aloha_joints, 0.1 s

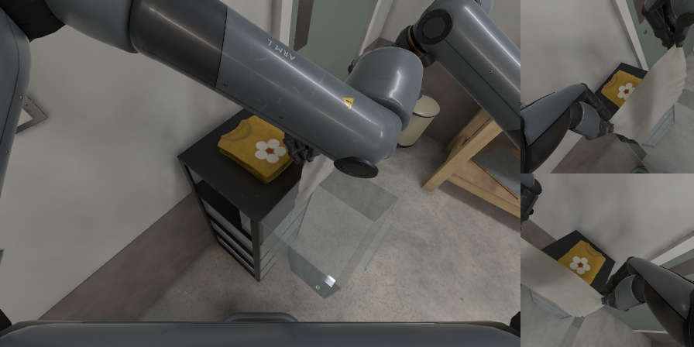R joints 40 63 -23 108 83 -79 -8, 588 -232 1177, -5 -6 -100, 65 76 -8, 0, tips 13 43 124, 24 48 124, 6 52 126, -13 48 121. L joints 116 28 -92 117 90 -90 144, 431 -98 1172, -7 -4 -100, -83 -56 8, 0, tips 14 -40 124, 24 -48 124, 6 -49 126, -13 -48 121. Torso joints 794. Base. Head 0 55. Camera 122 0 1538, 57 0 -82, 0 -100 0
[2.031, 0.482, -1.614, 2.035, 1.565, -1.568, 2.507, 0.00, 0.014, -0.040, 0.124, 0.024, -0.048, 0.124, 0.006, -0.049, 0.126, -0.013, -0.048, 0.121, 0.707, 1.098, -0.401, 1.880, 1.441, -1.381, -0.138, 0.00, 0.013, 0.043, 0.124, 0.024, 0.048, 0.124, 0.006, 0.052, 0.126, -0.013, 0.048, 0.121, 0.794, 0.000, 0.000, 0.000, 0.001, 0.959]

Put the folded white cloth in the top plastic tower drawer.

[2.033, 0.489, -1.611, 2.040, 1.566, -1.568, 2.503, 0.00, 0.021, -0.073, 0.107, 0.022, -0.031, 0.116, 0.006, -0.037, 0.119, -0.013, -0.048, 0.121, 0.713, 1.100, -0.401, 1.881, 1.443, -1.383, -0.134, 0.00, 0.022, 0.076, 0.106, 0.022, 0.028, 0.114, 0.006, 0.038, 0.118, -0.013, 0.048, 0.121, 0.768, 0.000, 0.000, 0.000, 0.003, 0.959]
